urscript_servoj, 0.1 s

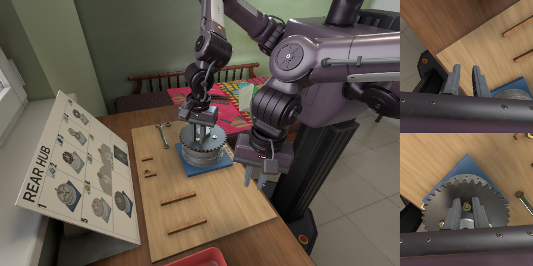R joints 124 11 -121 101 -60 28 -53, 456 -20 132, 0 0 -100, 78 -63 0, 18. L joints 142 47 -133 125 -70 26 33, 399 217 168, 0 0 -100, 80 -60 0, 19. Torso joints 664. Base. Camera 633 459 552, -28 -74 -61, -94 34 2
servoj([2.1647, 0.1886, -2.1137, 1.7577, -1.0543, 0.4937, -0.9274]) # right
rq_move(214) # right
servoj([2.4748, 0.8207, -2.3217, 2.1833, -1.2186, 0.4511, 0.5700]) # left
rq_move(211) # left
set_torso([0.664])
set_base([0.000, 0.000, 0.0000])

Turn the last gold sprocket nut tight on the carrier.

servoj([2.2129, 0.1596, -2.1695, 1.7740, -0.9774, 0.5245, -1.3570]) # right
rq_move(239) # right
